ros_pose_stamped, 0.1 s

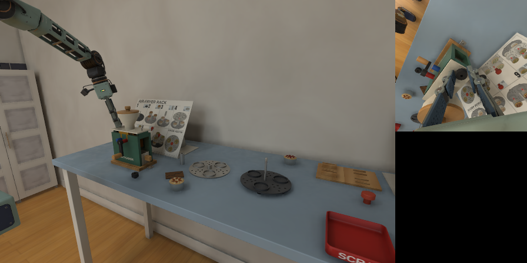R 574 71 191, 19 -18 -97, 68 73 0, 31. Base. Camera -81 -690 373, 86 45 -25, 46 -89 -2
pose: {position: {x: 0.5739, y: 0.0712, z: 0.1912}, orientation: {x: 0.364, y: 0.922, z: -0.048, w: 0.120}}
gripper: {position: 0.0313}
base: {forward: 0.0000, left: 0.0000, turn_left: 0.000}

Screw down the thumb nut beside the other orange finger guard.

pose: {position: {x: 0.5743, y: 0.0725, z: 0.1912}, orientation: {x: 0.459, y: 0.880, z: -0.057, w: 0.111}}
gripper: {position: 0.0173}
base: {forward: 0.0001, left: -0.0002, turn_left: 0.000}
